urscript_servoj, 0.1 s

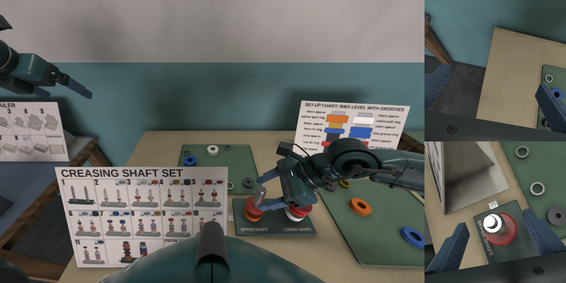R joints 85 74 -95 139 -87 50 -19, 320 -140 991, 11 58 -81, 98 -18 1, 71. L joints 128 77 -104 105 -93 77 28, 502 409 1197, 62 0 -79, 0 -100 0, 110. Torso joints 426. Base. Head 0 41. Camera 113 0 1362, 75 0 -66, 0 -100 0
servoj([1.4915, 1.2943, -1.6657, 2.4202, -1.5229, 0.8722, -0.3378]) # right
rq_move(91) # right
servoj([2.2421, 1.3523, -1.8150, 1.8303, -1.6306, 1.3427, 0.4807]) # left
rq_move(0) # left
set_torso([0.426])
set_base([0.000, 0.000, 0.0000])
set_head([-0.0007, 0.7215])

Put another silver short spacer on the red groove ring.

servoj([1.5893, 1.2912, -1.5554, 2.4151, -1.3427, 0.9843, -0.3339]) # right
rq_move(144) # right
servoj([2.2416, 1.3518, -1.8152, 1.8295, -1.6304, 1.3425, 0.4804]) # left
